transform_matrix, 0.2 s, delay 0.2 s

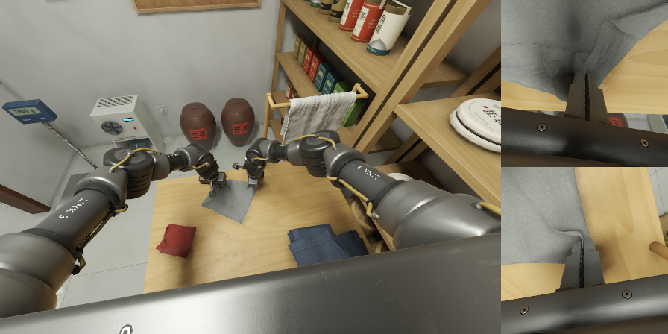R 588 -92 837, 21 1 -98, 95 -22 21, 2. L 592 82 841, 19 -6 -98, 22 97 -2, 2. Base. Head -9 54. Camera 122 -11 1624, 58 -9 -81, -15 -99 0
right matrix: 0.218 0.952 0.214 0.588 0.974 -0.225 0.007 -0.092 0.054 0.207 -0.977 0.837; gripper: 0.002
left matrix: -0.956 0.223 0.188 0.592 0.215 0.975 -0.064 0.082 -0.197 -0.021 -0.980 0.841; gripper: 0.002
base: 0.000 0.000 0.000
head: -0.149 0.949

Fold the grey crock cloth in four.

right matrix: 0.224 0.953 0.203 0.592 0.973 -0.229 0.003 -0.094 0.049 0.197 -0.979 0.827; gripper: 0.003
left matrix: -0.955 0.225 0.194 0.594 0.217 0.974 -0.065 0.079 -0.204 -0.020 -0.979 0.833; gripper: 0.005
head: -0.151 0.949
